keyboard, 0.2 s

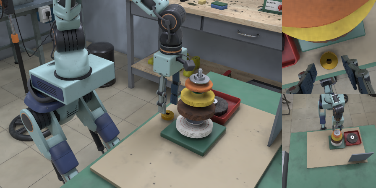R 87 554 843, 1 100 0, -62 0 -78, 56. Base. Camera 630, 0 53 85, 100 0 0

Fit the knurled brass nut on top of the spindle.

> f18
